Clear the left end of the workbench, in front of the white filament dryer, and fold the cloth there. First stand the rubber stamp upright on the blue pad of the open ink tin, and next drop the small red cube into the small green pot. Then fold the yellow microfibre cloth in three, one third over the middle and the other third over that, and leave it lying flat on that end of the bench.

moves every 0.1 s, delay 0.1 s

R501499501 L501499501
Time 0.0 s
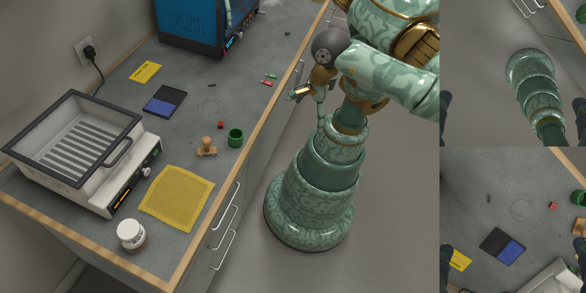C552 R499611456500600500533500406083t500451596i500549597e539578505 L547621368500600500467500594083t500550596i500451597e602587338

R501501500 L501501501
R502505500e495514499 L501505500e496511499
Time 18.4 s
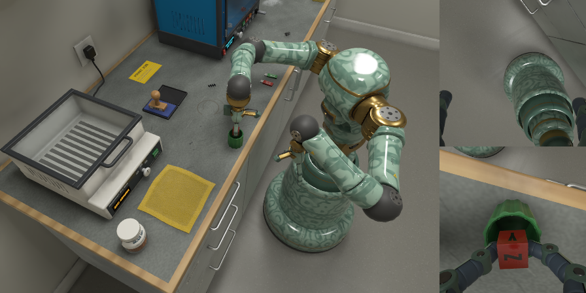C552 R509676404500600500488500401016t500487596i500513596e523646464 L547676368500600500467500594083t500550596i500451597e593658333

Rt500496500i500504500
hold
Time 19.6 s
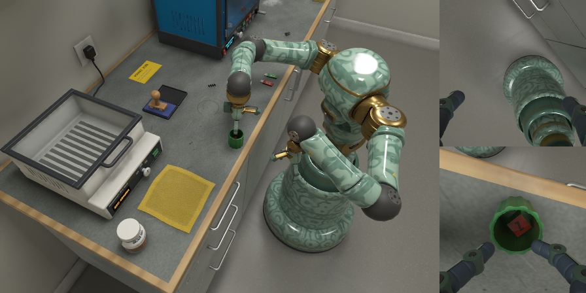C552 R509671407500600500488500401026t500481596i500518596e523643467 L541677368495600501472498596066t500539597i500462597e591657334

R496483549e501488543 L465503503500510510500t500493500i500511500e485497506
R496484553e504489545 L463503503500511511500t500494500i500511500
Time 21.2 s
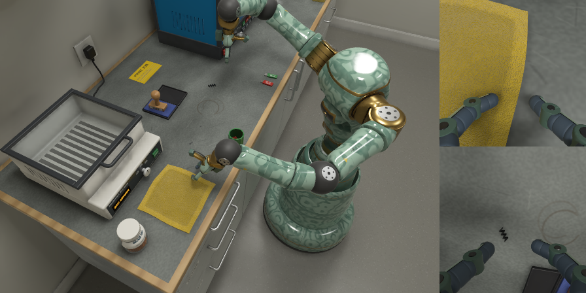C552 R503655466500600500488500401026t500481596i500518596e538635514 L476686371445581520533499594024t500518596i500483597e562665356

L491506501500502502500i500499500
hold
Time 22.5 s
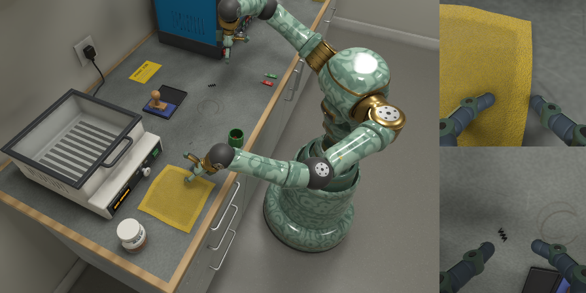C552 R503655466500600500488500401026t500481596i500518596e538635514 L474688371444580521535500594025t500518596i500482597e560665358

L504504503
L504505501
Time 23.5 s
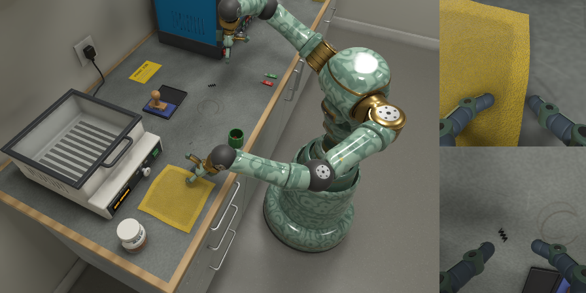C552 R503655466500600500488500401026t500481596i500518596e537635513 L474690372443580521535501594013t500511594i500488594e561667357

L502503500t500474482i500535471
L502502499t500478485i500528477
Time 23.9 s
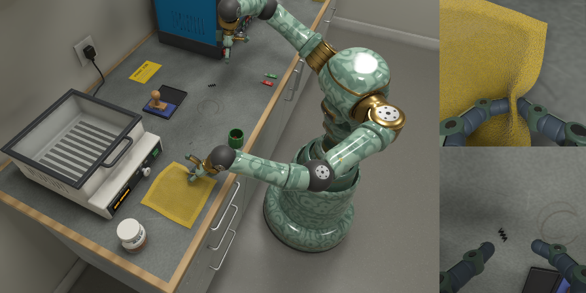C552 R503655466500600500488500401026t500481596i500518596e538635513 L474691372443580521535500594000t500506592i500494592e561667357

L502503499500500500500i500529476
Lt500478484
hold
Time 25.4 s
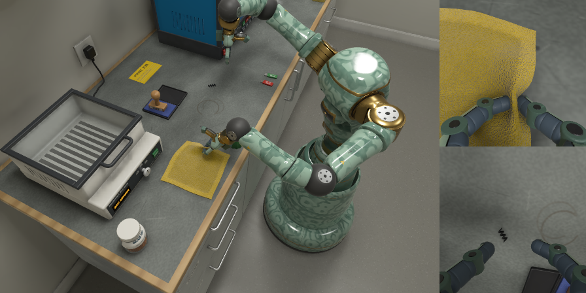C552 R503655466500600500488500401026t500481596i500518596e538635514 L485686395443578525531492595001t500507595i500495594e563669355

L498486493515492499500
L498488491516492498500
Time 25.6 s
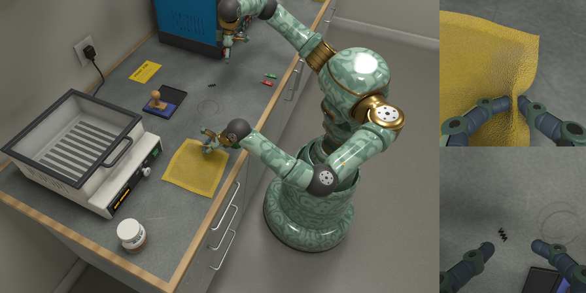C552 R503655466500600500488500401026t500481596i500518596e538635514 L484683393442576531525481595001t500507595i500495594e564669354

L498491490517492498500e503501496
L497493489517491499500
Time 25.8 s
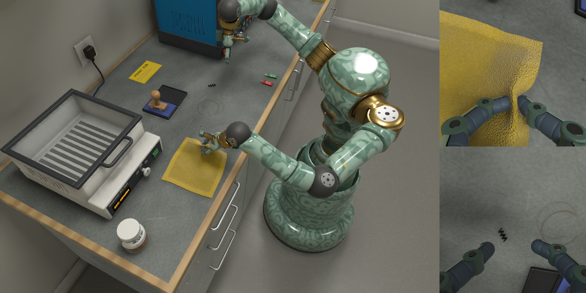C552 R503655466500600500488500401026t500481596i500518596e538635514 L483681391442572537519468593001t500507595i500495594e565669353

L497494489517491499500
R501499500 L497497489517492499500
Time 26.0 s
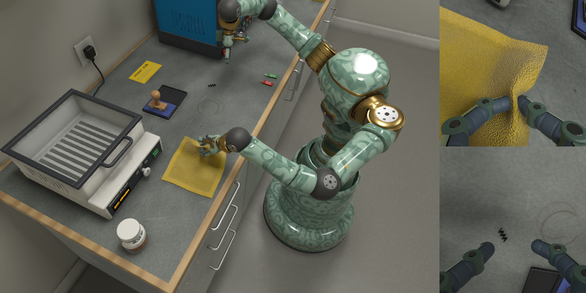C552 R503655466500600500488500401026t500481596i500518596e538635513 L482680389439568542512456589001t500507595i500495594e566671352

L497500488516492499500i500516492
L496502488516492498500
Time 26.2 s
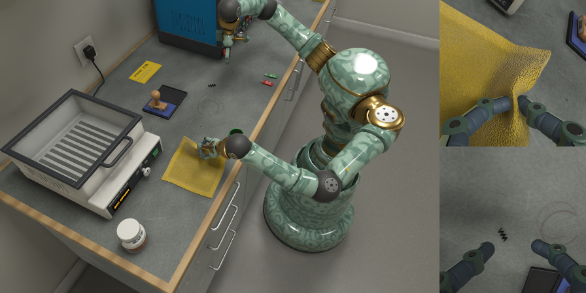C552 R503655466500600500488500401026t500481596i500518596e538635513 L481680387437563546507445584001t500507595i500495594e567673351

L496504489517492498500
L497506490517492499500t500487493i500516491
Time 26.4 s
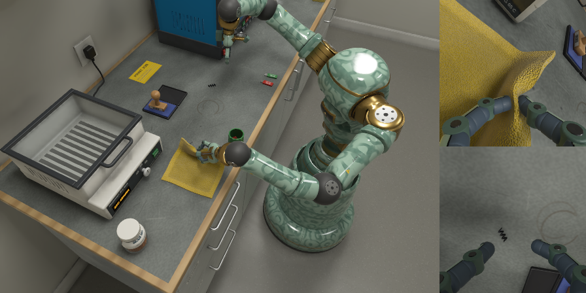C552 R503655466500600500488500401026t500481596i500518596e538635513 L480681384435558550501435576001t500507595i500495594e567675351

L498508490516492499500
L498509491515492499500
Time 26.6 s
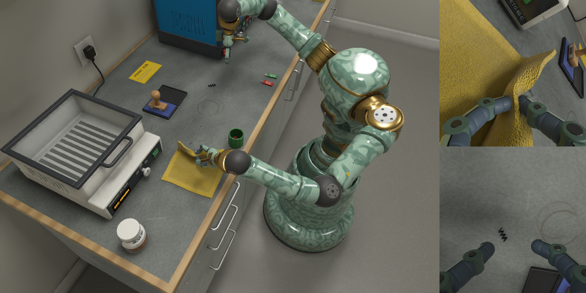C552 R503655466500600500488500401026t500481596i500518596e538635513 L479682382433552553496426567001t500507595i500496594e569678351

L498509492514493499500
L499505494509495499500t500493497i500508496
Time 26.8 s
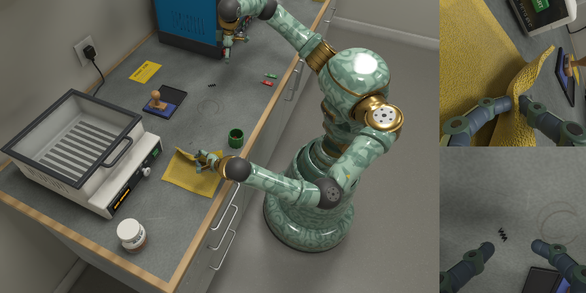C552 R503655466500600500488500401026t500481596i500518596e538635513 L478685380430547554492419559001t500507595i500496594e570681351

L499501495t500505500i500495501
Lt500513501i500484502
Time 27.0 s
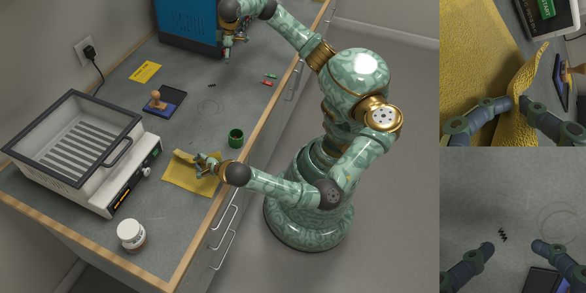C552 R503655466500600500488500401026t500481596i500518596e538635513 L478685379429546554490418556003t500508595i500495594e570681351

Lt500515501i500483503
Lt500511501i500486502
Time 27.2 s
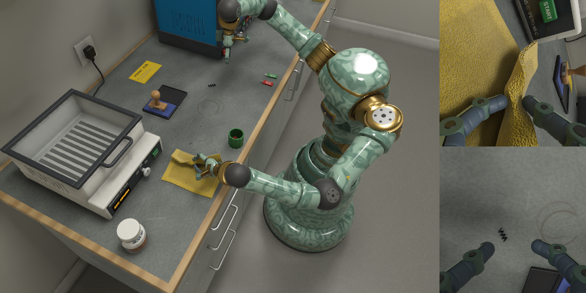C552 R503655466500600500488500401026t500481596i500518596e538635513 L478685379429546554490418556022t500518596i500485596e570681351

Lt500504500i500494500
Li500497500
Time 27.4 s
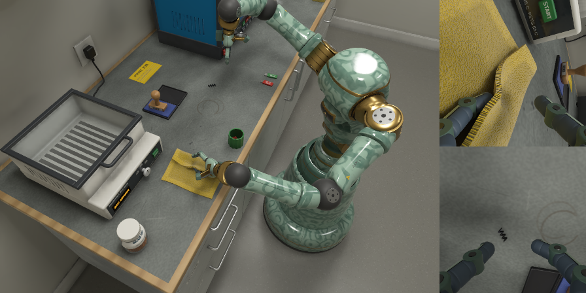C552 R503655466500600500488500401026t500481596i500518596e538635513 L478685379429546554490418556031t500522596i500480597e570681351

hold
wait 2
L501496491i500497500
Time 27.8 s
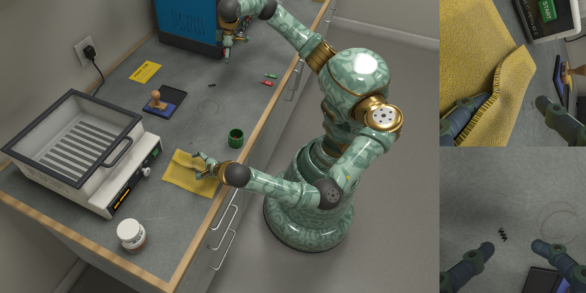C552 R503655466500600500488500401026t500481596i500518596e538635513 L478685379429546554490418556031t500522596i500480597e570681351

L500491482
L502483480i500498500
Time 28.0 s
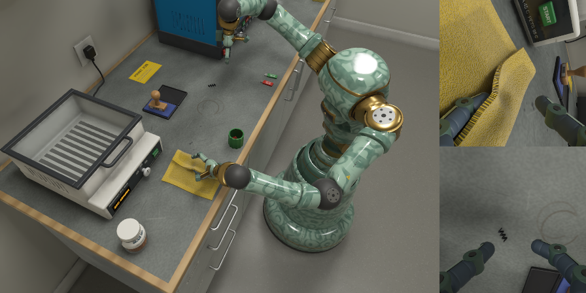C552 R503655466500600500488500401026t500481596i500518596e538635514 L478683375429546554490418556033t500522596i500478597e569680351

L504477483t500497500i500504500
L505476487498501501500t500491498i500513497
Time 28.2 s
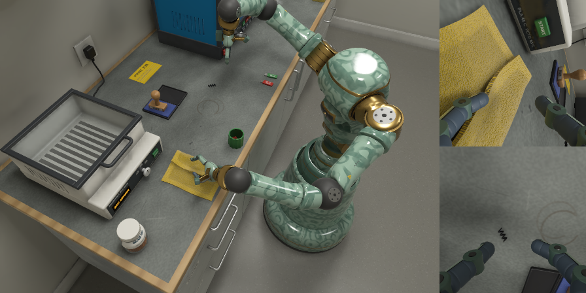C552 R503655466500600500488500401026t500481596i500518596e538635513 L478679371430546554490418556033t500521596i500478597e569677350

L503480491496502501500t500497500i500504500
L501489495491504502500t500489497i500515495
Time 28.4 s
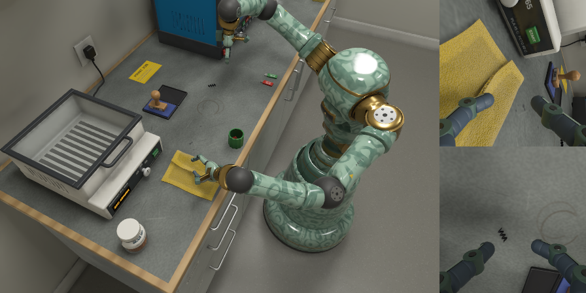C552 R503655466500600500488500401026t500481596i500518596e538635514 L479674369430547554492420559020t500516595i500485595e569675349

L499498497487506503500t500502501i500497501
L497503498485507504500t500503501
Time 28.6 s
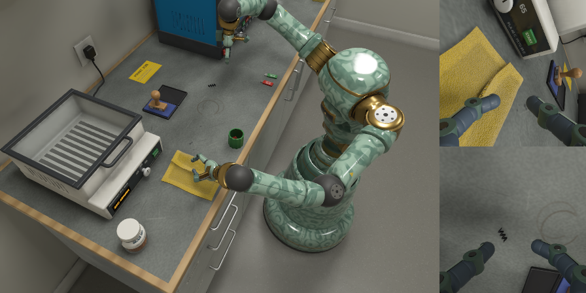C552 R503655466500600500488500401026t500481596i500518596e538635514 L478674368431550552496426567012t500512595i500490594e568673350

L497505498485508504500
L496507498485508504500
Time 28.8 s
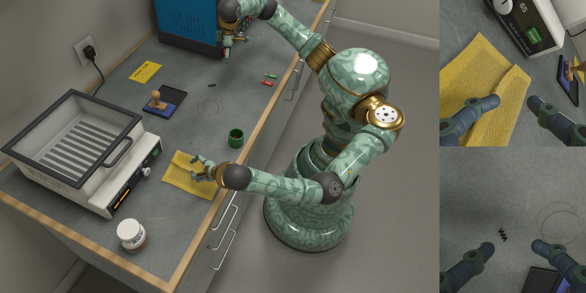C552 R503655466500600500488500401026t500481596i500518596e538635513 L477675368433554550503434575023t500517596i500484596e566671351

L496508497484507504500
L496508497484507504500
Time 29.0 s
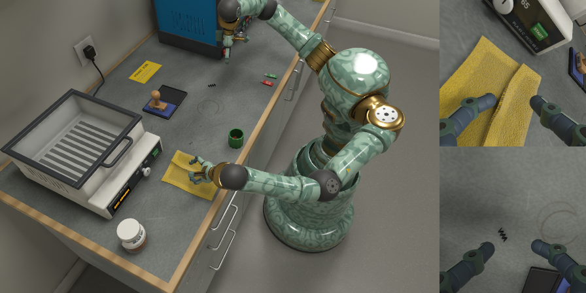C552 R503655466500600500488500401026t500481596i500518596e538635514 L476677367434558547509443582025t500518596i500483596e565670352

L496508497485507504500
L496507498485507504500
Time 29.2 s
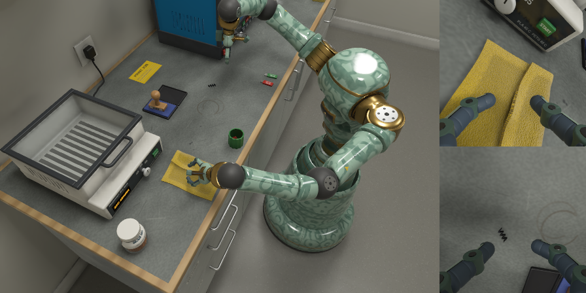C552 R503655466500600500488500401026t500481596i500518596e538635514 L474679366435562544515453587025t500518596i500483596e564670354

L496507498485507504500
L496508497485507504500
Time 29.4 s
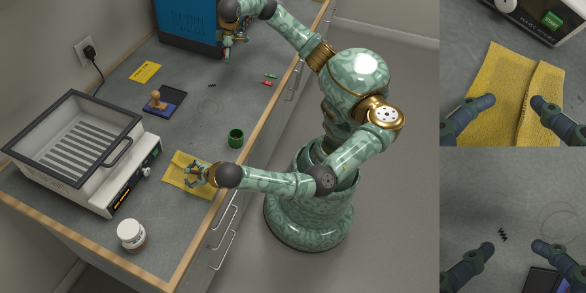C552 R503655466500600500488500401026t500481596i500518596e538635514 L473681366435564540521464591025t500518596i500483596e563669355

L496508498485507504500
L496508498485507504500
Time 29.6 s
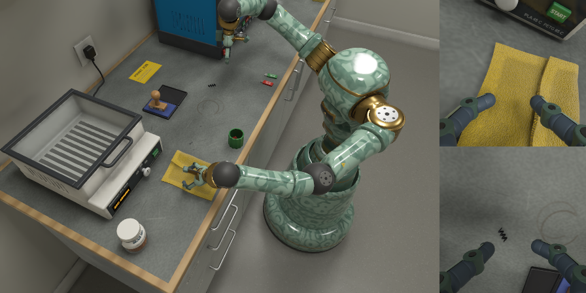C552 R503655466500600500488500401026t500481596i500518596e538635514 L472683365435567536527476593025t500518596i500483596e561669356

L497509498485507504500
L497510498486507504500
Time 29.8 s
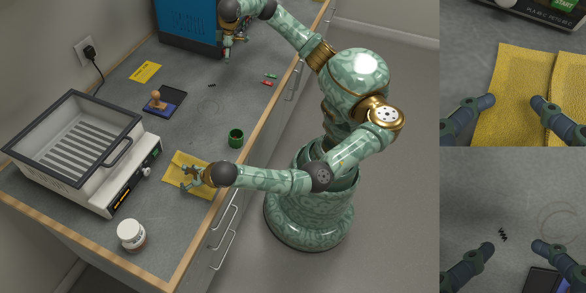C552 R503655466500600500488500401026t500481596i500518596e538635514 L471685364435569532533487594025t500518596i500483596e561668357

L498509498487506503500
L500505499492503502500
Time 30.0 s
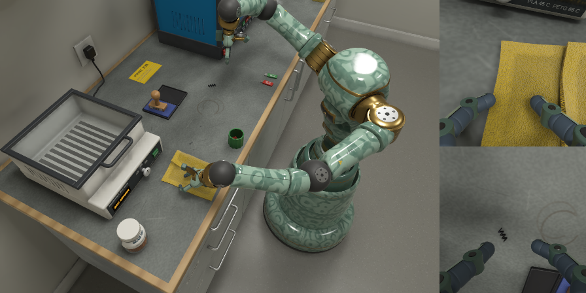C552 R503655466500600500488500401026t500481596i500518596e538635514 L470688364435571528537498593025t500518596i500483596e560669358

hold
hold
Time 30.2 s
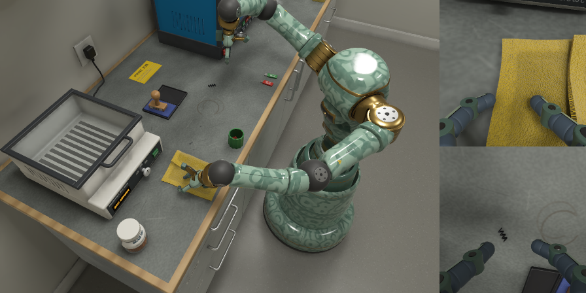C552 R503655466500600500488500401026t500481596i500518596e538635514 L470688364435571527538500592025t500518596i500483596e560669358

hold
L502501499500501500500
L501503496500503500500
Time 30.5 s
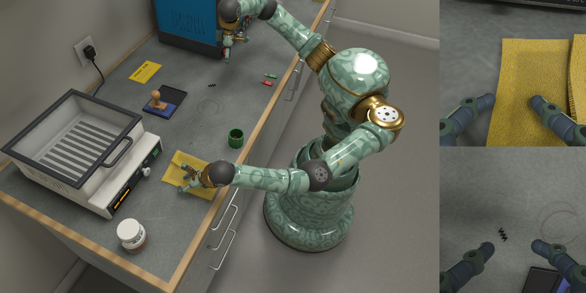C552 R503655466500600500488500401026t500481596i500518596e538635514 L470688364435571527538500592025t500518596i500483596e560669358

L501504496500503500500
L502504499
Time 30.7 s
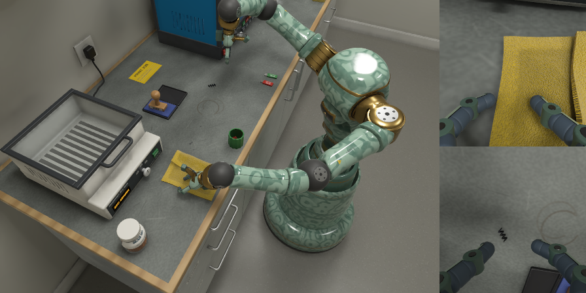C552 R503655466500600500488500401026t500481596i500518596e538635514 L469689363435571529540500591025t500518596i500483596e559669359

L503504501
L502505500
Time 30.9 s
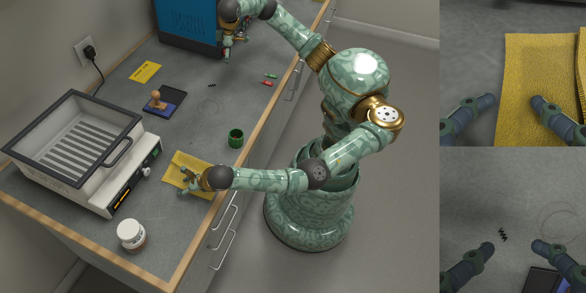C552 R503655466500600500488500401026t500481596i500518596e538635514 L469690363435571529541500591025t500518596i500483596e560669359

L502506500
hold
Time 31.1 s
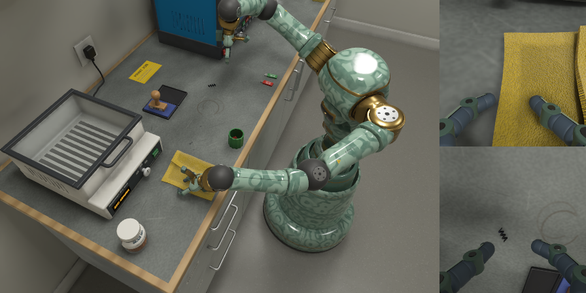C552 R503655466500600500488500401026t500481596i500518596e538635514 L469690363435570529541500591024t500517596i500483596e559669360

Lt500496499i500508498
L502506499t500483493i500526488
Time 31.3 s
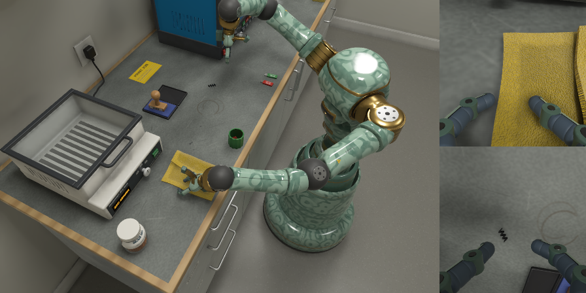C552 R503655466500600500488500401026t500481596i500518596e537635513 L469690363435570529541500591024t500517596i500482596e559669360

Lt500473485i500537474
L502504498t500472482i500533471
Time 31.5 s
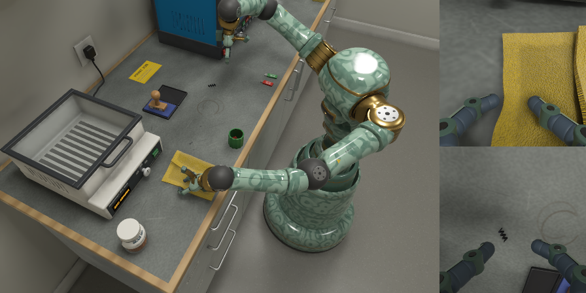C552 R503655466500600500488500401026t500481596i500518596e537635513 L469691363435570530541500591003t500510593i500496592e559670360

Lt500477485i500527477
L502504499t500477485
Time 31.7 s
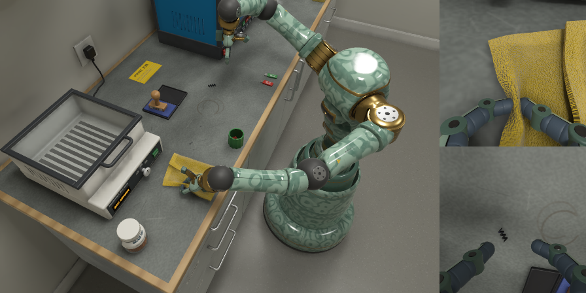C552 R503655466500600500488500401026t500481596i500518596e537635513 L469691363435570529541500591000t500508592i500497591e559670360

hold
Li500528475
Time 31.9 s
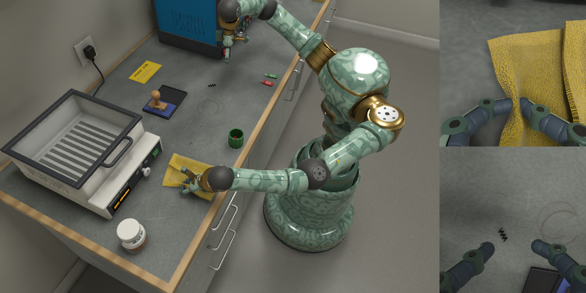C552 R503655466500600500488500401026t500481596i500518596e537635513 L469691363435570529541500591000t500507593i500497592e559670360

Lt500477484
hold
L502504499
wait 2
L504494505494499500500
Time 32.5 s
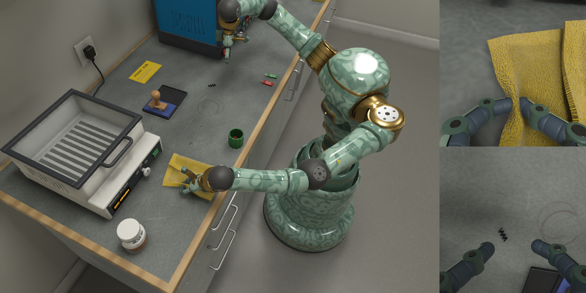C552 R503655466500600500488500401026t500481596i500518596e537635513 L469691363435570529541500591000t500507593i500497592e559670359

L506485510488499501500
L508479514485498502500t500476483i500529474
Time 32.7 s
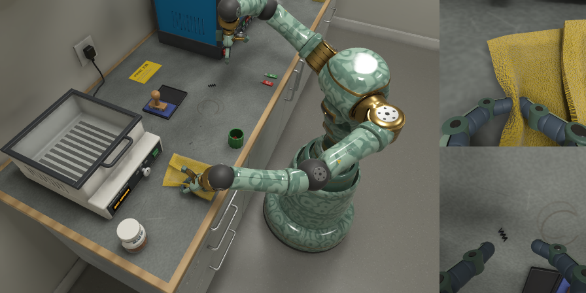C552 R503655466500600500488500401026t500481596i500518596e537635513 L470689364435572525541505591000t500507593i500496592e561669357

L509479514484497502500i500529473
L507483512483498502500
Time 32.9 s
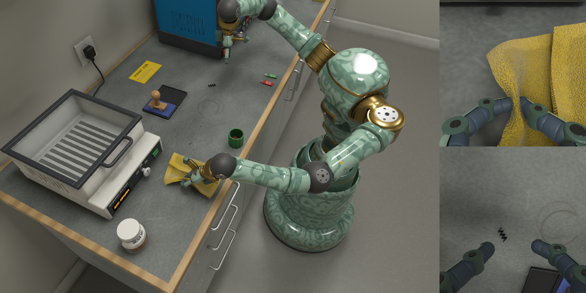C552 R503655466500600500488500401026t500481596i500518596e538635513 L471685367434573515539517591000t500507594i500496593e562667356

L506487511483498502500t500476482i500530472
L506489512483498502500
